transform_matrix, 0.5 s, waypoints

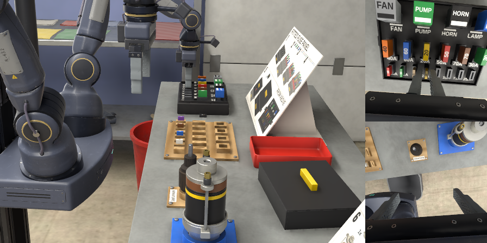R 325 -328 292, 0 0 -100, 0 -100 0, 110. L 384 386 70, 0 0 -100, 5 -100 0, 15. Base. Camera 477 -1353 596, -6 93 -36, 100 7 2
right matrix: 1.000 0.000 -0.002 0.325 0.000 -1.000 0.000 -0.328 -0.002 0.000 -1.000 0.292; gripper: 0.110
left matrix: 0.999 0.050 0.000 0.384 0.050 -0.999 -0.002 0.386 0.000 0.002 -1.000 0.070; gripper: 0.015
base: 0.000 0.000 0.000

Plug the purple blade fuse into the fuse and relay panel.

right matrix: 1.000 0.000 -0.002 0.325 0.000 -1.000 0.000 -0.328 -0.002 0.000 -1.000 0.291
left matrix: 0.999 0.050 0.000 0.384 0.050 -0.999 -0.002 0.374 0.000 0.002 -1.000 0.089; gripper: 0.016
